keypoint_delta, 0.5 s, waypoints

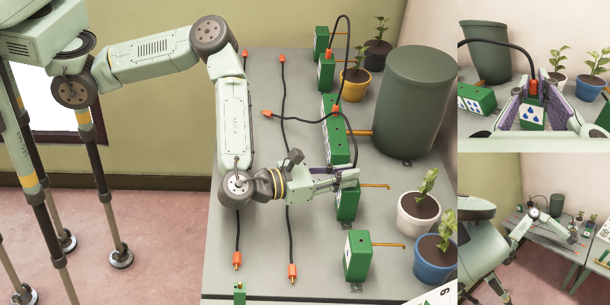R 244 777 791, 97 6 24, 24 0 -97, 16. Base. Camera 905, -1 67 74, 100 1 0

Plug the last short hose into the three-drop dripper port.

R499497500497500514504500485 B500500500
